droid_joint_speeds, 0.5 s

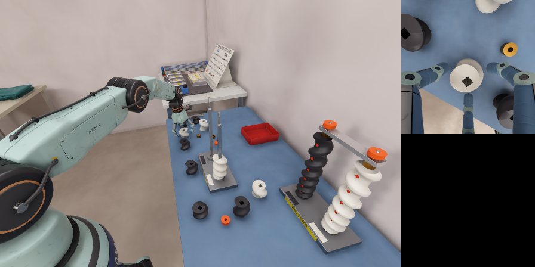R joints -41 75 37 -10 53 151, 535 482 42, 15 8 -99, -26 -96 -12, 68, tips 0 -42 147, 36 21 146, -36 22 146. Torso joints 269. Base. Camera 174 -351 619, 41 72 -56, 84 -53 -7

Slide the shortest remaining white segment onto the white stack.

[0.00, 0.04, -0.03, 0.00, -0.01, 0.00, 0.64, 0.000, 0.011, 0.000, -0.006, -0.003, 0.000, 0.006, -0.003, 0.000, 0.000, 0.000, 0.000, 0.000]
